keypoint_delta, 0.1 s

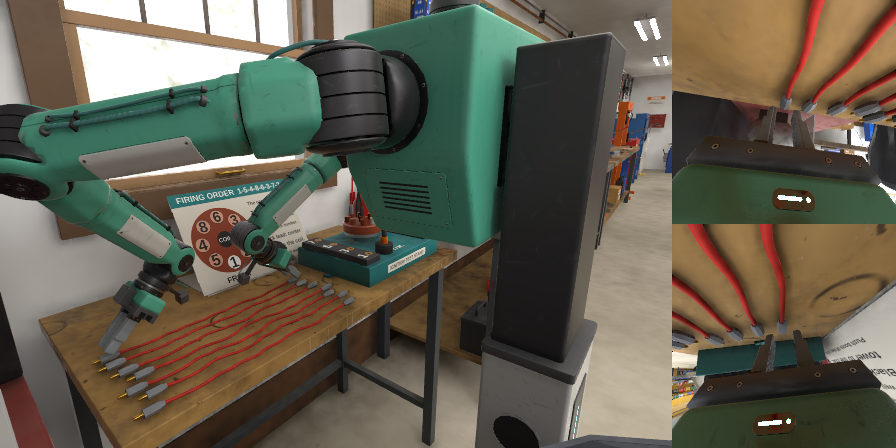R -142 412 1004, 40 70 58, -83 1 56, 27. L -465 411 649, -48 70 -53, 74 0 -67, 23. Base. Camera 446, -1 26 97, 100 3 0

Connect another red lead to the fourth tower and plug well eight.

R500510500499501500499501500 L500511500 B500500500
